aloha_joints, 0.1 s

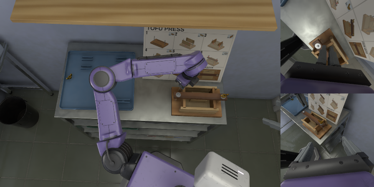R joints 137 74 55 105 121 74 -73, 506 -238 208, 22 73 -64, 96 -29 0, 94. L joints 118 40 78 101 75 112 91, 483 137 157, 1 0 -100, 93 -37 1, 12. Torso joints 668. Base. Camera 64 145 1048, 31 16 -94, 45 -90 -1
[2.063, 0.694, 1.355, 1.757, 1.313, 1.956, 1.584, 0.13, 2.385, 1.295, 0.954, 1.828, 2.112, 1.290, -1.278, 1.00, 0.668, 0.000, 0.000, 0.000]

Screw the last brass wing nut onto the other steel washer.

[2.100, 0.905, 1.303, 1.889, 1.270, 1.989, 1.688, 0.13, 2.386, 1.296, 0.954, 1.828, 2.111, 1.290, -1.277, 1.00, 0.668, 0.000, 0.000, 0.000]
